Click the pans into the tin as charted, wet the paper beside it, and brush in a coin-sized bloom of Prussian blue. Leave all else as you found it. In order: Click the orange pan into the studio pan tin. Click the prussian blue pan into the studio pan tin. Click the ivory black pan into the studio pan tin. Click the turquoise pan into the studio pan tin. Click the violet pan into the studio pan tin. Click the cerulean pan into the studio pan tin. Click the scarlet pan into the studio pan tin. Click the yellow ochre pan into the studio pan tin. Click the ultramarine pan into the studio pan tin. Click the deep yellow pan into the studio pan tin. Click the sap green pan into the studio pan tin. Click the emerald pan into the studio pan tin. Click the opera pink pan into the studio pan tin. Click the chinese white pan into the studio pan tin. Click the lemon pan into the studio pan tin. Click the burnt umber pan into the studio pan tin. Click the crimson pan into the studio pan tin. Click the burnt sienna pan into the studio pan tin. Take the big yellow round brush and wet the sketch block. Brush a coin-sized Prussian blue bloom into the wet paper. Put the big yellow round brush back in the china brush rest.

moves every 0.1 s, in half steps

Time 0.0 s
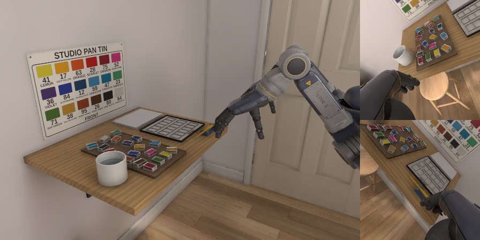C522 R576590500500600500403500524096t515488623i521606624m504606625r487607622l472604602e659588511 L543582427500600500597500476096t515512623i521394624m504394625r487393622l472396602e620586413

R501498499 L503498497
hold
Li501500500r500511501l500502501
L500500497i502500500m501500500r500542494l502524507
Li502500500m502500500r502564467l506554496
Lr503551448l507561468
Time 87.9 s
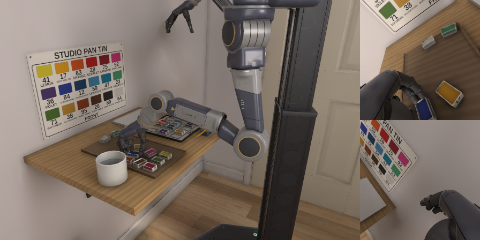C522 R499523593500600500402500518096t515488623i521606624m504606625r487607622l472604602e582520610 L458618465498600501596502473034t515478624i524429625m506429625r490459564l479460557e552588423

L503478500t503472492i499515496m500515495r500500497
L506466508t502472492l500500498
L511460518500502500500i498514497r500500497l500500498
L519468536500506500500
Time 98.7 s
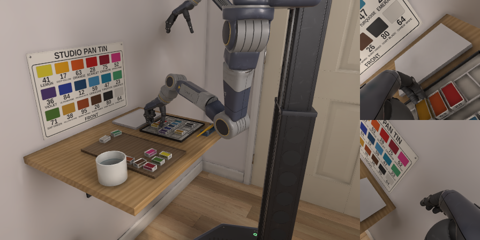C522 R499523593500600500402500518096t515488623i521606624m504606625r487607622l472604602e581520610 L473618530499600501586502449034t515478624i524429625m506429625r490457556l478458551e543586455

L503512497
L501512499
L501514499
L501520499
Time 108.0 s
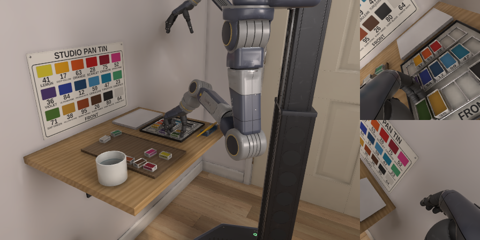C522 R499523593500600500402501518096t515488623i521606624m504606625r487607622l472604602e581520610 L495619507499600501586502449039t514482624i524428625m507428625r489457556l478458551e547588422

L503490497
L503480497t500502500
L500470497i500499500r500501501l500501501
L494466498500496500500t501500500i500499500m500499500r500501502l500500503
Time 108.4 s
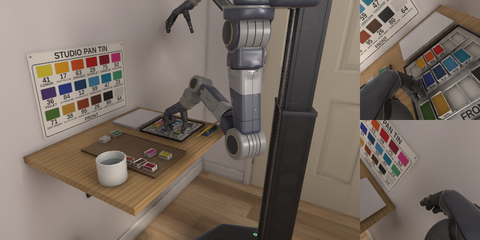C522 R499523593500600500402500518096t515488623i521606624m504606625r487607622l472604602e581520610 L496615507499600501586502449044t514485624i524425625m507425625r490457556l478459551e547588423

L487464499500492500500t501499500i500499500r500502506l500501503
L476472500500484500500t501498500r500501504l501502506
L465482501500476500500r501503504
L455490500500470500500i500499500r501502503l500500503
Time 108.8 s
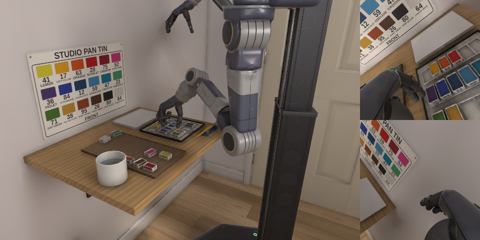C522 R499523593500600500402500518096t515488623i521606624m504606625r487607622l472604602e581520610 L489609508499600501592502462044t515483624i524424625m507424625r490461562l478461557e546589430

L446494500500466500500r500501503l500500502
L443496501500464500500m499499500
L443498501500464500500r500499503e491496559
L443498501499464501500r500499501l501500501
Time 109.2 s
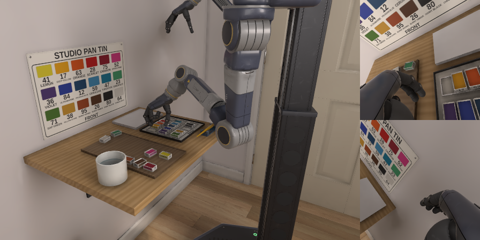C522 R499523593500600500402500518096t515488623i521606624m504606625r487607622l472604602e581520610 L476608508499600500599501488044t515483624i524424625m506423625r490461565l478461559e543589442

L445498502499464501500r500499501
L442498499501464501500
L442498499501464501500
L443500501499464501500
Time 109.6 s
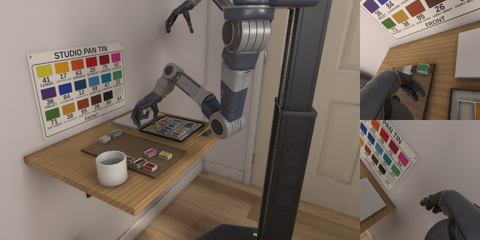C522 R499523593500600500402500518096t515488623i521606624m504606625r487607622l472604602e581520610 L465608509499600500599501513044t515483624i524424625m506423625r490460566l479461560e539586455

L443500501499464501500
L443498501501464501500
L443498501501464501500
L443500501500464500500
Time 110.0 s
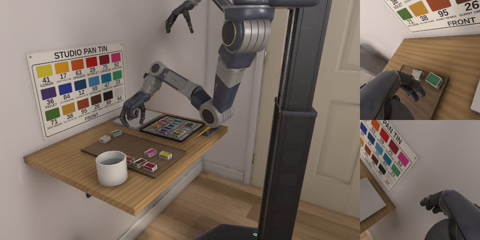C522 R499523593500600500402500518096t515488623i521606624m504606625r487607622l472604602e582520610 L450608509499600499591501543044t515483624i524424625m506423625r490460566l479461560e532580467

L443500501500464500500
L443500501500464503500
L446500500500464503500
L453502499500468500500
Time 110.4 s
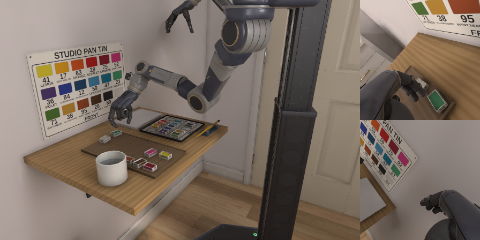C522 R499523593500600500402500518096t515488623i521606624m504606625r487607622l472604602e582520610 L439609510499600499578502563044t515483624i524424625m506423625r490460566l479461560e521571478

L460504500500474500500
L472510499501482501500
L484512497501490501500
L496508496500494500500
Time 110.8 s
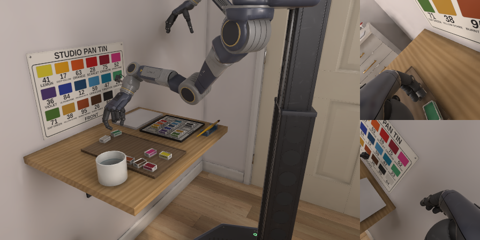C522 R499523593500600500402500518096t515488623i521606624m504606625r487607622l472604602e582520610 L432611510499600499568501574044t515483624i524424625m506423625r490460566l479461560e514564481

hold
hold
hold
L501514499
L501528499
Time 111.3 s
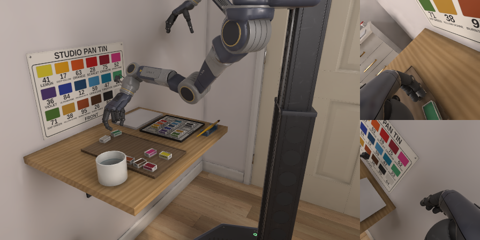C522 R499523593500600500402500518096t515488623i521606624m504606625r487607622l472604602e582520610 L432611510499600499567502575044t515483624i524424625m506423625r490460566l479461560e513564482

L501528499
L501522499
L501514499
L503506497
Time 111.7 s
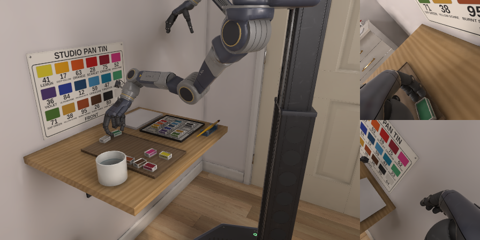C522 R499523593500600500402500518096t515488623i521606624m504606625r487607622l472604602e582520610 L432617510499600499567502575044t515483624i524424625m506423625r490460566l479461560e512564481

L503502497
hold
hold
hold
Lt500495500i500505500m500505500
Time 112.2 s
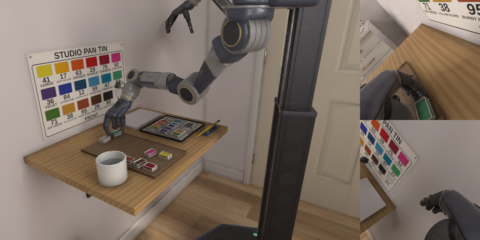C522 R499523593500600500402500518096t515488623i521606624m504606625r487607622l472604602e582520610 L432618510499600499567502575044t515483624i524424625m506423625r490460566l479461560e512564481

hold
Li500505500
Lt500501500i499500500m501500500
Lt501490498i499504499m500504499r500500499l500500499
Lt502479495i499509498m500509497r500500497l500500497
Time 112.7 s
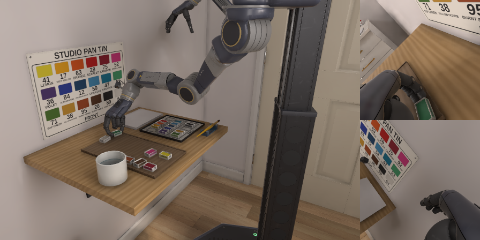C522 R499523593500600500402500518096t515488623i521606624m504606625r487607622l472604602e582520610 L432618510499600499567502575038t515481624i524427625m506427625r490460566l479461560e512564481

Lt502471492i499514497m499513496
Lt502474493r500500497
L501492496t502473492i498515496m500514495r500500497l501499498
L501482496l501499498
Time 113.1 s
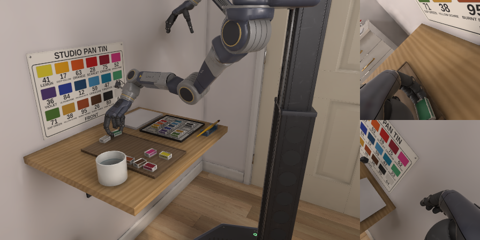C522 R499523593500600500402500518096t515488623i521606624m504606625r487607622l472604602e582520610 L432618510499600499567502575034t515478624i524428625m506428625r490460562l479460556e512564481

L506472500500502500500r500500497l501499498
L513462503500506500500i499514497m499513496r500500497l500500498
L523462510500512500500
L536474516500520500500r500499498l500500498e537520501
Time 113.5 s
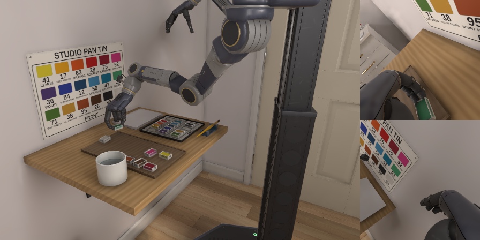C522 R499523593500600500402500518096t515488623i521606624m504606625r487607622l472604602e582520610 L434611511499600499570502571034t515478624i524429625m506428625r490460559l479460554e515566481

L550486522500528500500
L560490526500532500500
L564494530500534500500r499499499l500499499
L566496531500536500500
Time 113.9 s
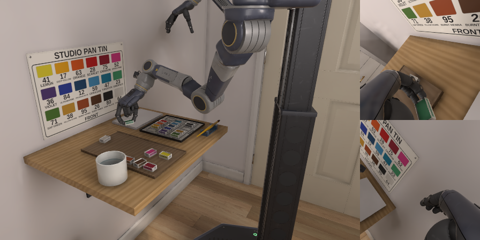C522 R499523593500600500402500518096t515488623i521606624m504606625r487607622l472604602e582520610 L446608518499600499585502553034t515478624i524429625m506428625r490459557l479459552e526573478

L564498533500536500500
L564498533500536500500r500499499l500499499
L566498531500536500500
L566498531500536500500
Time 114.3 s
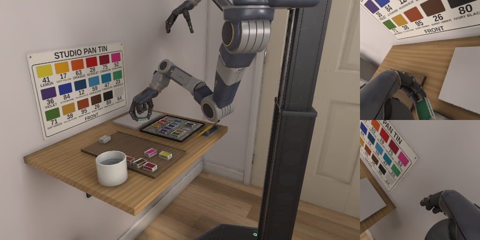C522 R499523593500600500402500518096t515488623i521606624m504606625r487607622l472604602e581520610 L459608524498600499595502531034t515478624i524429625m506428625r490458556l478458551e534578472

L566500531501536499500
L566500531501536499500
L566500531500536500500
L564500533500538500500
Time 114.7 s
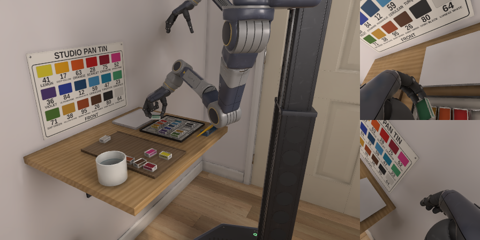C522 R499523593500600500402500518096t515488623i521606624m504606625r487607622l472604602e581520610 L475608533498600500600502500034t515478624i524429625m506428625r490458556l478458551e539582467

L564500533501538499500
L566500531501536499500
L564500530500536500500
L566502531500536500500
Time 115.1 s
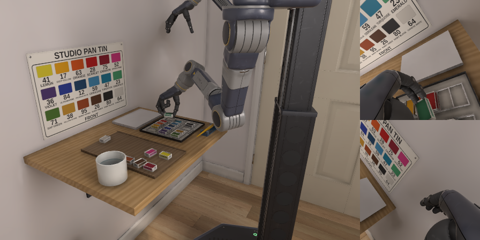C522 R499523593500600500402500518096t515488623i521606624m504606625r487607622l472604602e581520610 L489609540498600500596502472034t515478624i524429625m506428625r490458556l478458551e541584462

L560504529501534499500
L551508524500528500500
L539514519500522500500
L529520512501516499500
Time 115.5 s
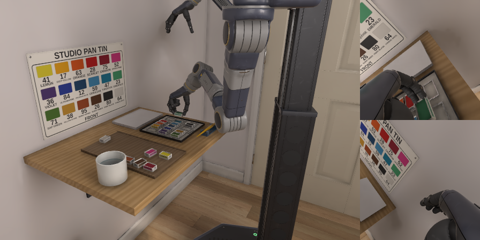C522 R499523593500600500402500518096t515488623i521606624m504606625r487607622l472604602e581520610 L499610546498600500589502454034t515478624i524429625m506428625r490458556l478458551e543585460

L516518506
L506508500500502500500
hold
hold
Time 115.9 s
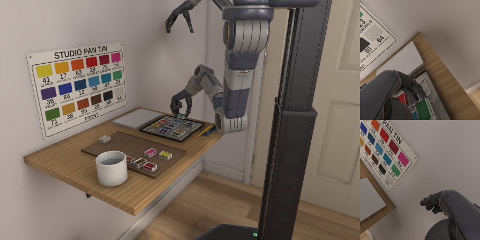C522 R499523593500600500402500518096t515488623i521606624m504606625r487607622l472604602e581520610 L502613547499600500586501449034t515478624i524429625m506428625r490458556l478458551e543585459

hold
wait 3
L500510497
L500520497
L501520499
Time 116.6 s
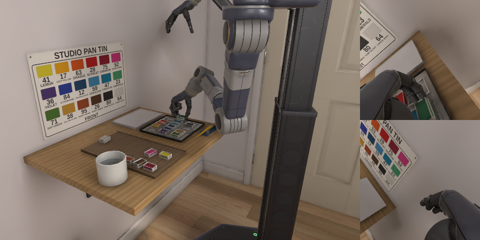C522 R499523593500600500402500518096t515488623i521606624m504606625r487607622l472604602e581520610 L501615547499600500586501449034t515478624i524429625m506428625r490458556l478458551e543585459

L501514499
L501512499
L501512499
L501512499
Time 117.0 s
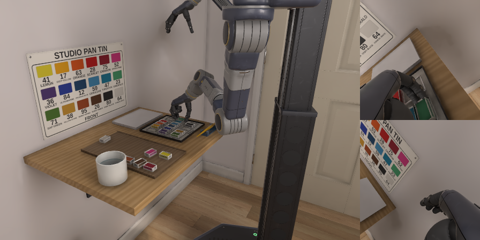C522 R499523593500600500402500518096t515488623i521606624m504606625r487607622l472604602e581520610 L501618547499600500586501449034t515478624i524429625m506428625r490458556l478458551e543585458

L501514496
L501518496
L501522496500500500500
L501522496
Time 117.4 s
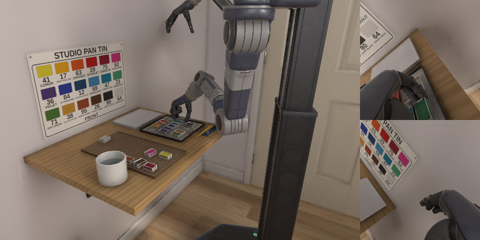C522 R500522593500600500402500518096t515488623i521606624m504606625r487607622l472604602e581520610 L501619548498600502586502449034t515478624i524429625m506429624r490458556l478458551e543585458

hold
hold
L501510496t501485497i499507499m500506499
L501502496t500499500i500500501m500501500
L501498496t500502500i500499500m500499500
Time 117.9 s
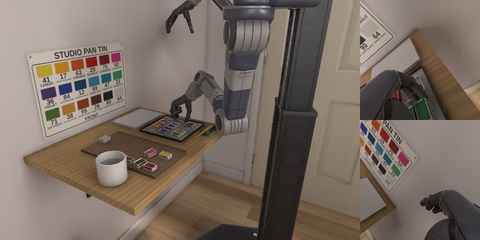C522 R499523593500600500402500518096t515488623i521606624m504606625r487607622l472604602e581520610 L501619548498600502586502449036t514479624i524429626m506428625r490458556l478458551e543585458

L501498496t500503500i500498500m500498500
L504494496t500503500i500496500m500496500
L504490496i500497500
L503480497t500502500m500498500r500500501l500500501e506496508
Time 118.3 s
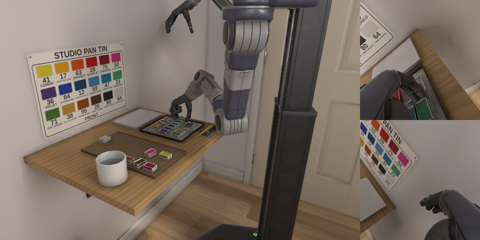C522 R499523593500600500402500518096t515488623i521606624m504606625r487607622l472604602e581520610 L502618547499600501586502449042t514482624i524426626m506425625r490458556l478458551e543585458

L500470497i500499500r500500503l501502503
L498464493500504500500t501500500r500501504l501503504
L495464485500508500500r500502507l500501503
L493470472500516500500m500499500r500501505l500501502
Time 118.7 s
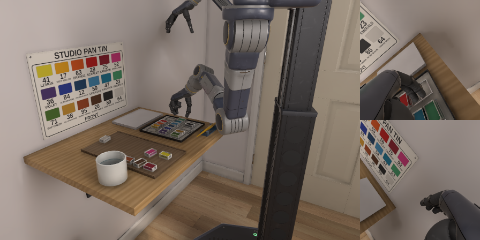C522 R499523593500600500402500518096t515488623i521606624m504606625r487607622l472604602e581520610 L501611546499600501584502446044t515483624i524424626m506424625r490459561l478460555e543585458

L489480458500524500500r500501504l500500502
L483490447500530500500r500500502
L479494439500536500500r500500502l500500502
L479496436500538500500
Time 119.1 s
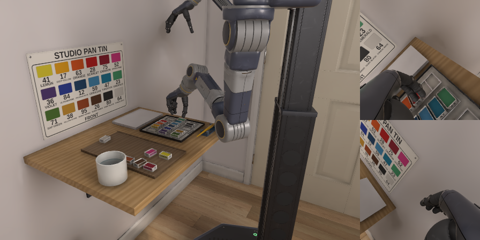C522 R499523593500600500402500518096t515488623i521606624m504606625r487607622l472604602e581520610 L497608535499600501570502429044t515483624i524424626m506423625r490460565l478460557e542588448

L481498437500538500500r500500501l500500502
L479498439500538500500
L478498438500538500500l501500501
L479500436500538500500
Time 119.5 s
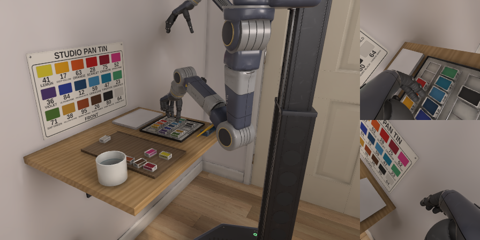C522 R499523593500600500402500518096t515488623i521606624m504606625r487607622l472604602e581520610 L492608522499600502547502412044t515483624i524424626m506423625r490460566l478460559e543589439

L479500436500538500500l501501501
L479500436500538500500
L481500437500538500500
L481500437500538500500
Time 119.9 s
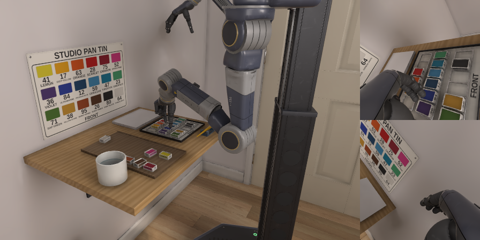C522 R499523593500600500402500518096t515488623i521606624m504606625r487607622l472604602e581520610 L488608508500600502520502402044t515483624i524424626m506423625r490460566l479461560e544589437

L478500438500538500500
L478500438499538501500
L479500436497538500500
L481498437499538499500
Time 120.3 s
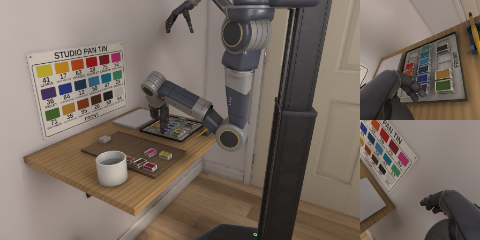C522 R499523593500600500402500518096t515488623i521606624m504606625r487607622l472604602e581520610 L483608495500600502491502400044t515483624i524424626m506423625r490460566l479461560e541589442

L478500438500538500500
L478500438500538500500e462492533
L481500440500536500500e457492515
L484498454499528501500e459496480
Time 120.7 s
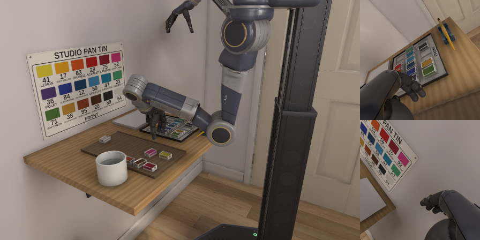C522 R499523593500600500402500518096t515488623i521606624m504606625r487607622l472604602e582520610 L478608482501600503464503407044t515483624i524424626m506423625r490460566l479461560e533587446

L488500465497518500500e464500453
L493502472499514499500e470498447
L494502473500514500500e473496449
L493502475500516500500e473494452
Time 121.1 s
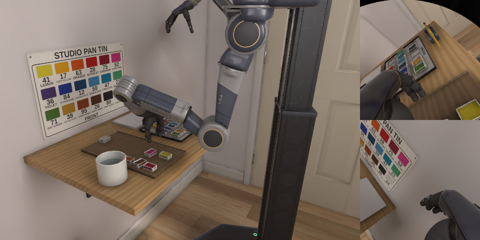C522 R499523593500600500402500518096t515488623i521606624m504606625r487607622l472604602e582520610 L476608475501600502452502412044t515483624i524424626m506423625r490460566l479461560e526587436

L490504469500518500500e468490445
L489506461500522500500e467486441
L491510465500518500500e475488456
L494514476500512500500e486494477
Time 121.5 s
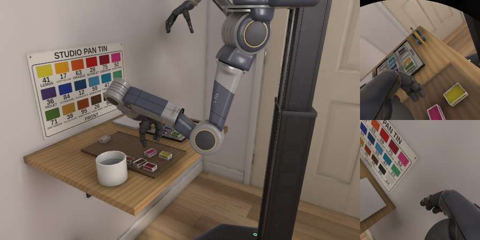C522 R499523593500600500402500518096t515488623i521606624m504606625r487607622l472604602e582520610 L473610469501600501440502420044t515483624i524424626m506423625r490460566l479461560e520585425

L498510487500506500500e494498489
hold
hold
hold
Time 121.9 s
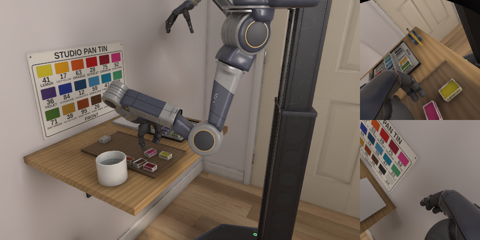C522 R499523593500600500402500518096t515488623i521606624m504606625r487607622l472604602e582520610 L473611467501600501438502422044t515483624i524424626m506423625r490460566l479461560e519584423

L503514500
L503528500
L504530498
L503524497
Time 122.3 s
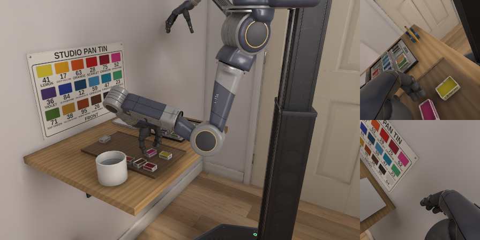C522 R499523593500600500402500518096t515488623i521606624m504606625r487607622l472604602e582520610 L473615467501600501438502422044t515483624i524424626m506423625r490460566l479461560e521585424

L501516499
L501508499
hold
hold
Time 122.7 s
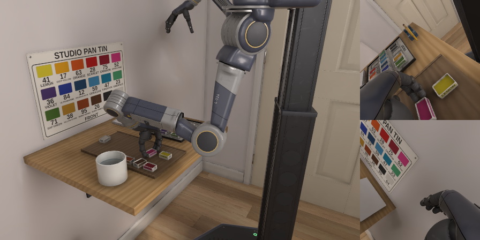C522 R499523593500600500402500518096t515488623i521606624m504606625r487607622l472604602e582520610 L473618467501600501438502422044t515483624i524424626m506423625r490460566l479461560e522585424

hold
Lt500495500i500506499m500508500
Lm500509500
L501500499t500495500i500506500m500504500
Lt500499500i500499500m500499500
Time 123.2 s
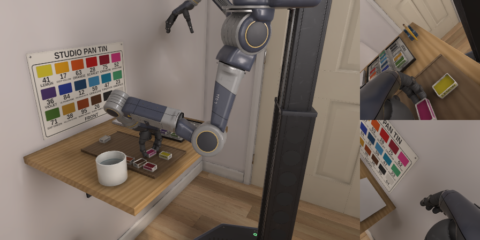C522 R499523593500600500402500518096t515488623i521606624m504606625r487607622l472604602e582520610 L473618467501600501438502422037t515481624i524429625m506429625r490460566l479461560e522585424

Lt501488498i499504500m500504499r500500499l500499499
Lt502477495i498509498m500510497r500500497l500500497
Lt502471492i498514497m500514496
Lt502473492m500513495r500500497l501500497
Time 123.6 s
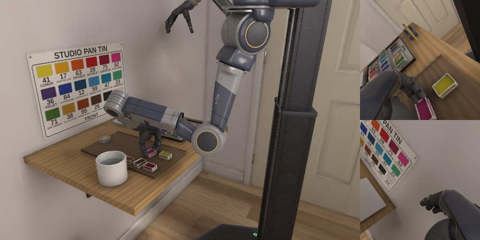C522 R499523593500600500402500518096t515488623i521606624m504606625r487607622l472604602e582520610 L473618467501600501438502422034t516478624i523429625m506429625r490460563l479461557e522585424

L501494499t502472492i499516496m499515495r500500497l501499497
L501484499
L501472501r500500497l500500498
L503462508500496500500t502471491i498515496r500500497l500500498
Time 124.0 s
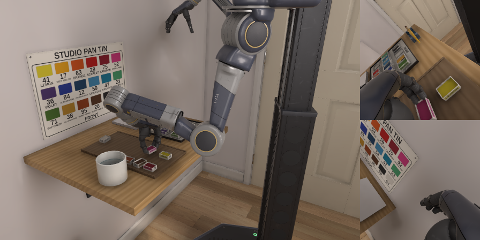C522 R499523593500600500402500518096t515488623i521606624m504606625r487607622l472604602e582520610 L473615468501600501438502422034t515479624i524430625m506430625r490460560l479460554e521585424

L507462519500488500500
L508472534500480500500
L510484546500472500500r500499498l500499499
L512492559500466500500
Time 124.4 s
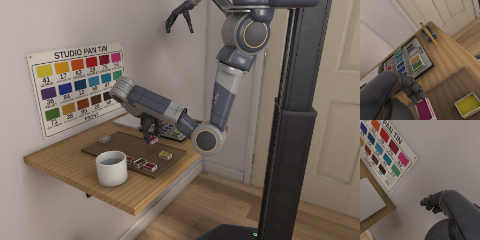C522 R499523593500600500402500518096t515488623i521606624m504606625r487607622l472604602e582520610 L475609477501600501453502412034t515479624i523429625m506430625r490460558l479460552e522585426

L514496563500464500500
L512496564501462501500r499499499l500499499
L512498564501462501500
L515498564501462501500
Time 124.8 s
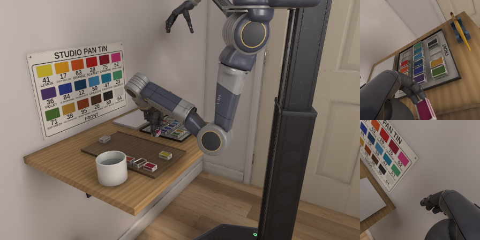C522 R499523593500600500402500518096t515488623i521606624m504606625r487607622l472604602e582520610 L477608492501600501480501402034t515479624i523429625m506430625r490459556l478458551e527587429

L515498564501462501500r500498499
L514498566501464501500
L514500566501464501500
L512500564501462501500
